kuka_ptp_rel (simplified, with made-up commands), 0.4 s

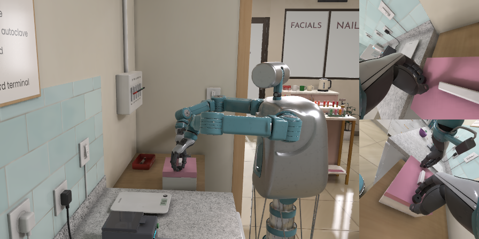R joints 97 37 -98 88 113 -52 -40, 513 -97 983, 0 -1 -100, 13 99 -1, 34, tips 15 22 124, 21 71 125, 4 71 125. L joints 101 12 -103 94 68 -104 134, 505 85 983, -1 0 -100, -59 -80 1, 34, tips 15 -23 124, 22 -71 126, 4 -71 125. Torso joints 319. Base. Camera 369 1535 1508, 9 -98 -20, -100 -10 1

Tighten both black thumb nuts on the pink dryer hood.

R: PTP_REL {A1 -2.75, A2 -15.24, A3 5.03, A4 -27.12, A5 9.49, A6 -31.55, A7 -46.28}
R: GRIP(34.5)
L: PTP_REL {A1 3.76, A2 -11.72, A3 -9.07, A4 -25.46, A5 26.03, A6 -3.75, A7 25.17}
L: GRIP(33.4)
